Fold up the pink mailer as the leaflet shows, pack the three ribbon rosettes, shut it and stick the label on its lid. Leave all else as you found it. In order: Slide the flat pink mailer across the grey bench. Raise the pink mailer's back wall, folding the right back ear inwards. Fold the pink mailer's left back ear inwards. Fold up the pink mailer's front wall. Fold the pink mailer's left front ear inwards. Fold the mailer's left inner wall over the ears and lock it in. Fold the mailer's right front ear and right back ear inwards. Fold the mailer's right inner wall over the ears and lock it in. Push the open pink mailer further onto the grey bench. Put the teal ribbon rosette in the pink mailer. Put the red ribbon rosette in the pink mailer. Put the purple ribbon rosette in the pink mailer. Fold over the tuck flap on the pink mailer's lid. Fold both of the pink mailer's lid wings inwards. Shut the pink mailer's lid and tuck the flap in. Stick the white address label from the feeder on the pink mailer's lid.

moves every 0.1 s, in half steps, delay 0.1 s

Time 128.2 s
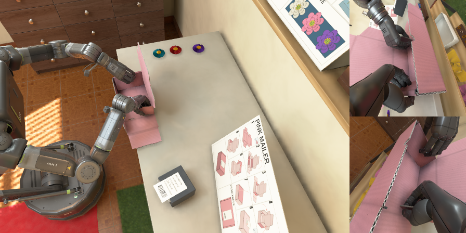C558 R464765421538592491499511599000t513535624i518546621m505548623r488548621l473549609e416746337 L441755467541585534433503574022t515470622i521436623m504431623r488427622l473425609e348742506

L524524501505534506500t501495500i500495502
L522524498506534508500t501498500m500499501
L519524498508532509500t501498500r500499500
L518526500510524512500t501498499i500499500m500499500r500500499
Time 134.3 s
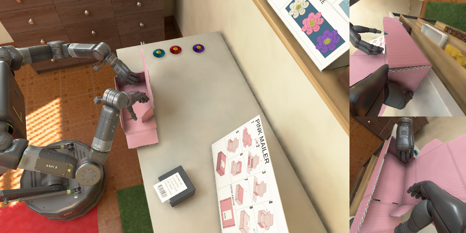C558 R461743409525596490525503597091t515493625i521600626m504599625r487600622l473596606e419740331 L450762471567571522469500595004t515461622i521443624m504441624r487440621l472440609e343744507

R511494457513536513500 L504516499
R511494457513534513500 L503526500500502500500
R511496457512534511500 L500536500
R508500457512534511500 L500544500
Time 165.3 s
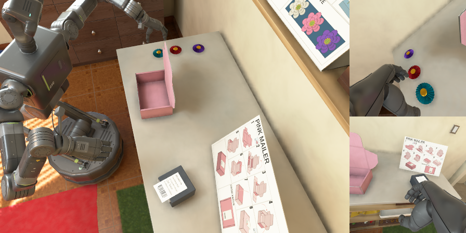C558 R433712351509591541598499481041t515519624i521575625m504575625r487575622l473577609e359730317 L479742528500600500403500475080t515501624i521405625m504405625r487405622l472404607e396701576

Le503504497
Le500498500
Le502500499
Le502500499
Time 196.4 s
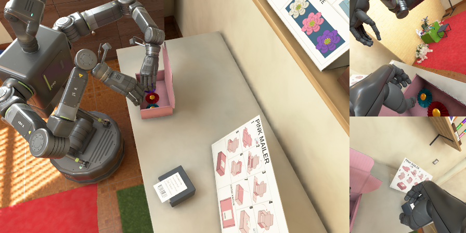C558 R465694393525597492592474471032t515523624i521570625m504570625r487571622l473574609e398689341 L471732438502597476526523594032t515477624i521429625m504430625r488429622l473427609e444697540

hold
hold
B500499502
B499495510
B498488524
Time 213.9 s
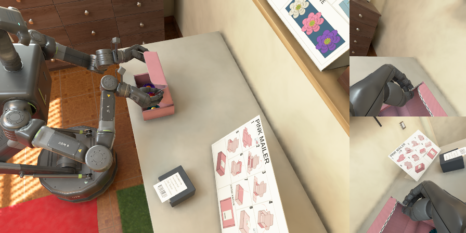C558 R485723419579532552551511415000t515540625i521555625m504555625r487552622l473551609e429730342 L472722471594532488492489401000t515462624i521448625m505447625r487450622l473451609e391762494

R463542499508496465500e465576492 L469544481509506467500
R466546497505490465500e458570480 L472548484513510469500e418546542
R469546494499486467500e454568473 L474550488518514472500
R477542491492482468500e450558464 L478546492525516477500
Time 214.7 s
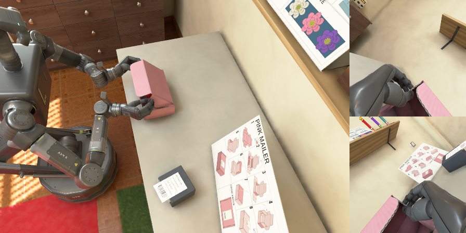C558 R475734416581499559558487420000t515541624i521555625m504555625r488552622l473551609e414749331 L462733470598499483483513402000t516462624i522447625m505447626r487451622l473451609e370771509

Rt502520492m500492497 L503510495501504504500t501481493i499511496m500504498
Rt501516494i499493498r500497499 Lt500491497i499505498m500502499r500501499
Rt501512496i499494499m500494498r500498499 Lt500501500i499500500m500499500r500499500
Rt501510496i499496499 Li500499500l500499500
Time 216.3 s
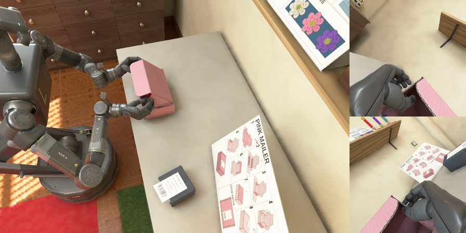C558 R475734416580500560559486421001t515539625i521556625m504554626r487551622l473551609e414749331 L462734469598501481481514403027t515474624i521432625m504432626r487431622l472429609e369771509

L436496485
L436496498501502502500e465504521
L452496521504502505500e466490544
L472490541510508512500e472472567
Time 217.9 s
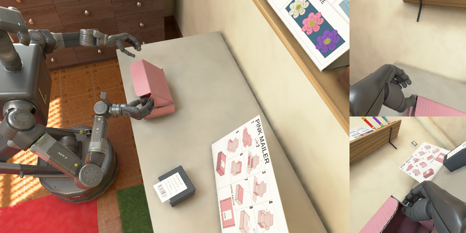C558 R475734417580500560560486421001t515539625i521556625m504554625r487551622l473551609e414749331 L457713474569562462437525426028t515475624i521432625m504431625r487431622l473429609e386740529

L529464469520518530500t500501500i500499500m500499500r500499500l500499500
L520476458520518530500t500507500i500493500m500494500r500494500l500493500
L510486446521520529500t500512500i500488500m500488500r500488500l500488500e544440472
L503494441523520531500t500515500i500485500m500485500r500487500l500485500e535428479
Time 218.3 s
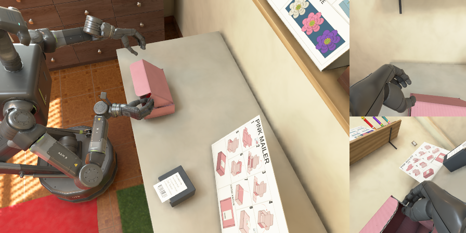C558 R475734417580500560559486421001t515539625i521556625m504554625r487551622l473551609e414749331 L462707469549580464423520439032t515477624i521430625m504429625r487429622l473427609e398727524

L503496443521520529500t500511500r500489500l500490500e525420487
L506496448521520529500e521418485
L512500451521520529500e519420482
L515498452520520530500e517420476
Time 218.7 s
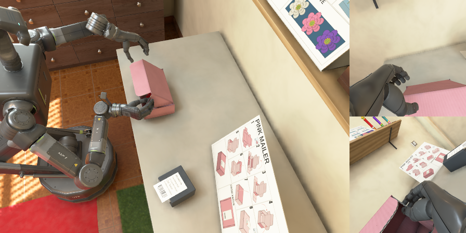C558 R475734417580500560560486421001t515539625i521556625m504554625r487551622l473551609e414749331 L462707458526592472412511453061t515491625i521415625m504415625r487414622l472412609e405710519

L517498452520518530500e516424466
L519496454521518529500e516426456
L519498451521520529500e512424451
L517502452519518526500e511436447
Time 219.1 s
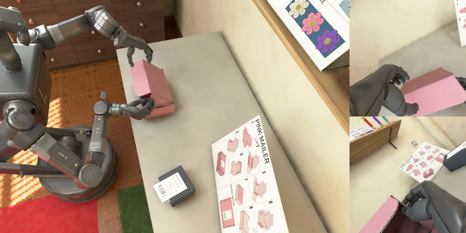C558 R475734417580500560560486421001t515539625i521556625m504554625r487551622l473551609e414749331 L465707450502599485406497466062t515492625i521415625m504414625r487414622l472412609e409694511

L517506452515514521500e510450446
L514518457510508512500e508472457
L512528464e507492474
L508540478
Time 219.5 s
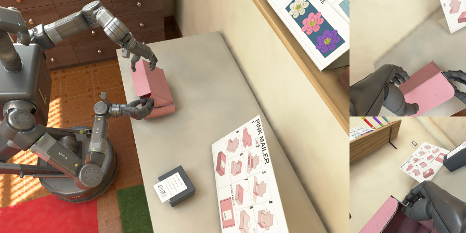C558 R475734416580500560560486421001t516539625i521556625m504554625r487551622l473551609e414749331 L468709441486599496404485475062t515492625i521415625m504414625r487414622l472412609e411682499

L504548489t500501500i500499500l500499500
L502556496t500503500i500497500m500498500r500498500l500498499
Rt499506498i500499500 L500558497t500501500i500499500m500499500r501500500l500499500
Rt499503499m500499500 L502550499r500499500
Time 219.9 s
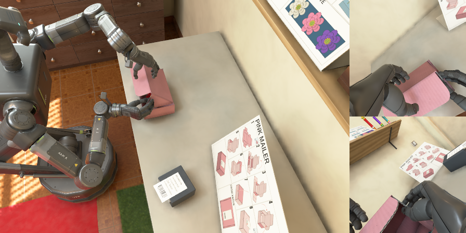C558 R475734417580500560560486421001t516539625i521556625m504554625r487551622l473551609e414749331 L470720438486599497404486475065t515493625i521413625m504413625r487413622l473412609e412687499

Rt500499500i500500499m500501500r500501500 L502536499l499498499
R491500495t500499500i500501500l500501500e495510504 L499520498l500499500
R477498491t500499500i500502500m500502500r500502500l500502500e484524503
R456496482t500498500i500503500m500502500r500503500l500503500e467538498
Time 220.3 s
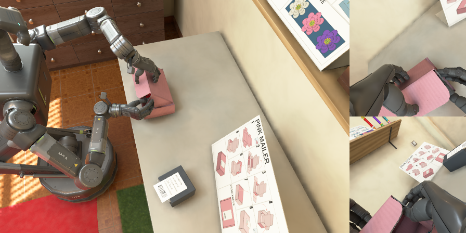C558 R475735416580501560560486421003t515538625i521556625m504555626r487552622l473551609e414750331 L470726439486599496404486475066t515494624i521414625m504413625r487413622l473412610e413690500

R438496476t500496500i500504500m500504500r500505500l500505500e451548494 L497502497
R451494450t500491499i500509500m500509499r500511500l500511500e442536470 Lt500498500
R481492423t500488499i500512500m500512499r500514500l499513500e439512441
R502494426t500491499i500508500m500509500l500510500e454498444
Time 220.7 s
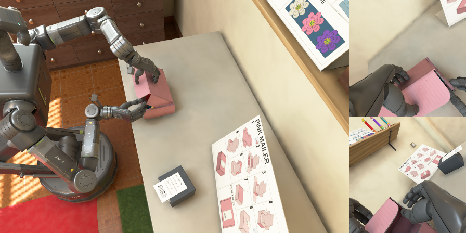C558 R465733409580501560560486421016t515531625i521564625m504562625r487561622l473560609e401757323 L470726439487599496404486475066t515494624i521414625m504413625r487413622l473411609e413690500

R504496461i500503500l500509500e478498477 Lt500497500
Re500504503 Li500500501m501502500
hold
hold
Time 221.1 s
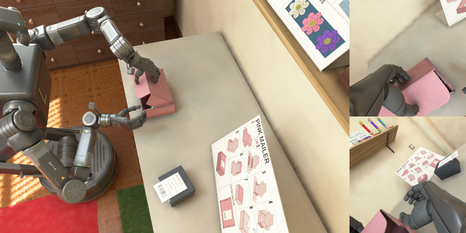C558 R466733402580501560560486421029t515525624i521569625m503568625r487569622l473570609e397757319 L470726438486599497404486475066t515494624i521413625m504413625r487413622l473411609e413690500

R498494476485498494500 L494508502504500486500t500493500i500503500r500504500l500503500
R497490453470498489500 L491516505507500474500t500492500m500502500r500506500l500505500
R496486439462498485500 L488518505509500470500i500503500
R496486441463496486500 L491516502507500471500t499494500i500504500m499503500r500504500l500503500e492506525
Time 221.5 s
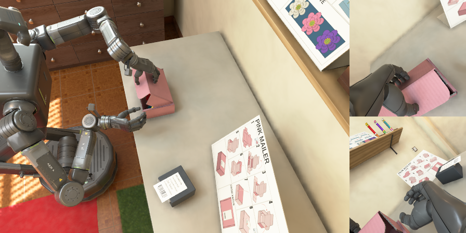C558 R465732397579505561560473424029t515524624i521569625m503568625r487569622l473571609e394750310 L470728439498600499403498475061t516490624i521415626m505414625r487417622l473415609e412692503

R497486443461496488500 L496514501507500471500t499495500i499505500m500504500l500503500
R497488443460496486500 L498512501508500472500t499495500r500503500
R496490441462496485500 L497512500510500471500t499494500i500504500m500503500r500503500l500503500
R495496440463496486500 L497514500509500470500t499494500i500504500m500503500r500503500l500503500
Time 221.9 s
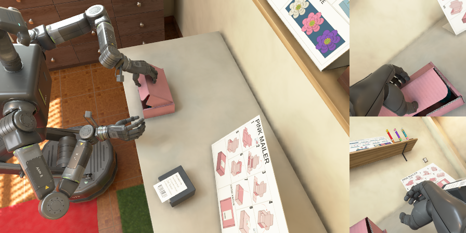C558 R465730387579513561558451435029t515524624i521569625m503568625r487569622l473571609e389738299 L470730440515599503404516475055t516487624i521418626m504417625r487420622l473418609e411692505

R493502441463498486500 L494518499509500470500t499494499i500505499r500503500l500503500
R491504442462498485500 L492522499510502468500t499495499i500505499m500503499r500504500l500504500
R490510444462496485500 L486528496510502465500t499495499i500505499m500503499r500504500
R488514445463496486500 L482534494509502467500t499495500m500503500r500501500l499503500e503524500
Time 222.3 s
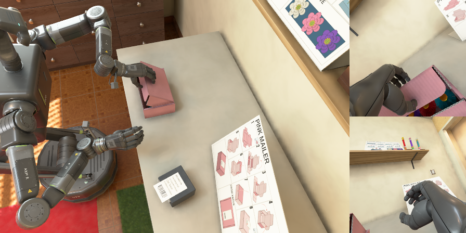C558 R464730374579522557553428455029t515524624i521569625m503568625r487569622l473571609e378718288 L470733440538592510411540478046t515483624i521422625m504421625r487424622l473423609e411695506

R488518448463496486500 L479538494507502468500i500504500r500501500e503522497
R487520449463496486500 L481536495507502474500t499495500i500504500m500502500r500502500l500502500
R487522449463498486500 L482524494502500496500i500505500m500503500
R485526450462498485500 L484512493495498519500i500503500m500502500r500501500l500501500
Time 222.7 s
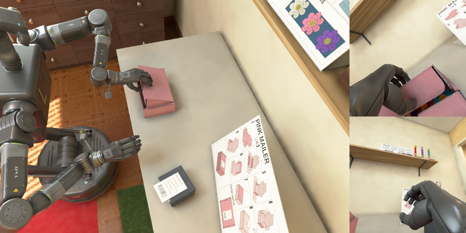C558 R462733365580528553547416474029t515524624i521569625m503568625r487569622l473571609e374709286 L467739439555583513420556481044t515481624i521423625m504422625r487424622l472425609e412698505

R483526451462496485500 L484502493491498533500t500498500i500501500m500501500l499500500
R483526451463496486500 L482504494491498536500t501500500i500500499m500500499r500499500l500499500
R485528450461496488500 L481510492492498535500t501501500i500499500m500500499l500498500
R486526455463498486500 L482516491493498532500t501500500i500501500m500501500l500499500e498504507
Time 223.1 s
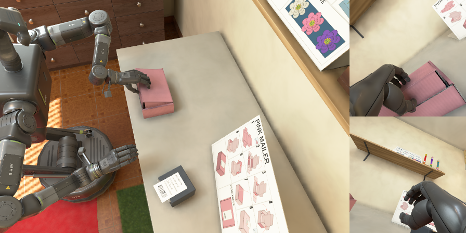C558 R458739354582534546538407502029t515524624i521569625m503568625r487569622l473571609e369697285 L463741438537593509410538477045t515481624i521422625m504421625r487424622l472425609e412699505

R488524460470498489500 L486522493493498529500t500501500i500500501m500501500r500499500l500499500e498506507
R491516471478498492500 L491522495493500524500t500503500i500498500m500499500r500497500l500497500
R494508484 L493524498495500519500t500505500i500495500m500498500r500496500l500495500
R496502493 L495522497496500514500m500498500r500496500
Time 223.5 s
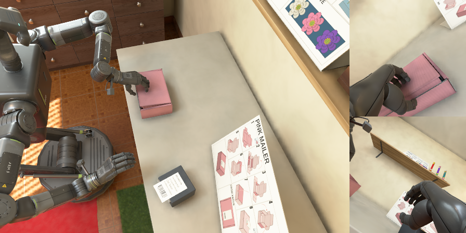C558 R457743348584537541531407520029t515524624i521569625m503568625r487569622l473571609e368694285 L460744437520598505405521475048t515483624i521420626m504419625r487423622l472424609e412700505

R497500497500500500500 L497516497i500497499m500499500
L499506498500502503500t500496500i500502500m500502501r501504500l500503500
L500470500501514504500t500490500i500509500m500509501r501510500l500509500
L501430504502528506500t500488500i500513500m500512501r500512500l500512500
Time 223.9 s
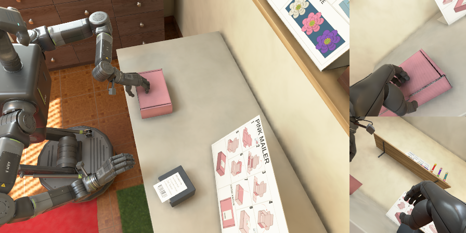C558 R456743347584538540531408522029t515524624i521569625m503568625r487569622l473571609e368694285 L459746437515599504404515476052t515484624i521418625m504416625r487422622l472422609e411700507

L500408528501536504500t500489500i500512500m500512500r500513499l500511500e466454562
L498418554501538504500t500490500i500512500m500512500r500513500l500512500
L499448581501538504500t500490500i500511500m500513500r500511500l500505500
L501474595502538506500t500491500i500511500m500513500r500505500l500506500
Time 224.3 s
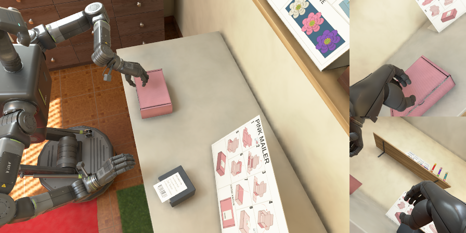C558 R457743347584538540531408522029t515524624i521569625m503568625r487569622l473571609e368694285 L460732443512599502401512497026t515472624i521432625m504430626r488436622l472435609e406693516

L501490602502538506500t500496499i500503499m500502499l500501500
L503490604502538506500t501485495i500508497m500504498r500501500l500503500
L503490604501538504500t500499500i500501500m500501500e422518575
L503490604501538504500t501490497i500506499m500505499e429512558
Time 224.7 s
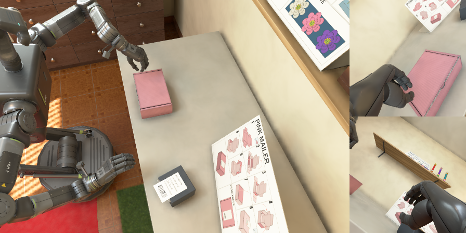C558 R457743347584538540531408522029t515524624i521569625m503568625r487569622l473571609e368694285 L460729463508600500403508523006t516462623i521442624m504440625r488442622l472439609e392696534

L501490605501538504500t502484493i499510497m500507498
L503490604504538505500t499504502i500499501m500501501
L501492602504540505500t499505502i500498501m500498501
L501490602502540506500t500504502i501500500m500498501
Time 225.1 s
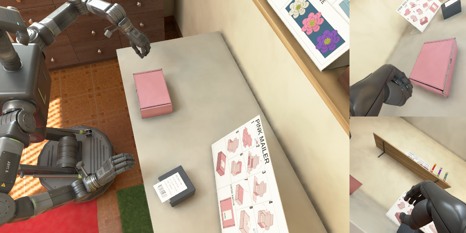C558 R456743347584538540531408522029t515524624i521569625m503568625r487569622l473571609e368694285 L461727484505600499412505547000t516455622i521445625m504446624r488443622l472441609e379698545

L501490602502538506500t500504501i500499500
L502492600503536503500
L500494582503532503500i500499501
L498494561503524503500
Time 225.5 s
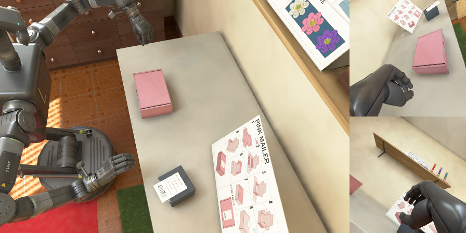C558 R457743347584538540531408522029t515524624i521569625m503568625r487569622l473571609e368694285 L461725505501600499427501569003t515461624i521443625m504444625r488443622l472441609e375700547

L497494528501514502500t500501500
hold
hold
hold
